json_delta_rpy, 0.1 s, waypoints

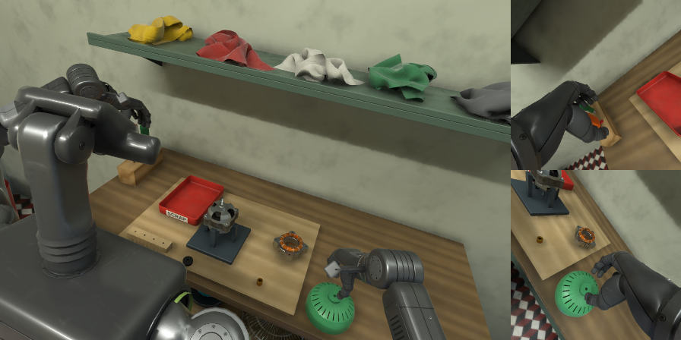R 367 -390 115, 0 1 -100, 90 44 0, 42, tips 15 18 125, 23 75 126, 6 75 125, -10 40 66, -21 39 59. L 534 311 258, 14 -2 -99, -99 9 -14, 60, tips 15 -10 124, 21 -85 125, 4 -85 125, -12 -85 122, -27 -88 110. Base. Camera -126 -300 711, 79 24 -56, 36 -93 11

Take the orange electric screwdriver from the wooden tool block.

{"right": {"position": {"x": -0.2, "y": -0.4, "z": -0.3}, "grip": 0.44, "thumb": {"thumb_x": 0.1, "thumb_y": -0.1, "thumb_z": 0.0}, "index": {"index_x": 0.7, "index_y": 0.2, "index_z": 0.1}, "middle": {"middle_x": 0.0, "middle_y": -0.6, "middle_z": 0.1}, "ring": {"ring_x": -0.2, "ring_y": 0.0, "ring_z": -0.1}, "little": {"little_x": -0.5, "little_y": 0.5, "little_z": -0.5}}, "left": {"position": {"x": 26.7, "y": 47.1, "z": 0.8}, "rotation": {"roll": -0.7, "pitch": -7.6, "yaw": 7.6}, "grip": 0.65, "thumb": {"thumb_x": -0.2, "thumb_y": 1.4, "thumb_z": -0.1}, "index": {"index_x": 0.2, "index_y": -0.7, "index_z": -0.1}, "middle": {"middle_x": 0.0, "middle_y": -0.4, "middle_z": -0.1}, "ring": {"ring_x": 0.0, "ring_y": 0.8, "ring_z": 0.0}, "little": {"little_x": -0.6, "little_y": 0.2, "little_z": 0.1}}, "base": {"forward": 0.8, "left": -0.1, "turn_left": 0.0}}
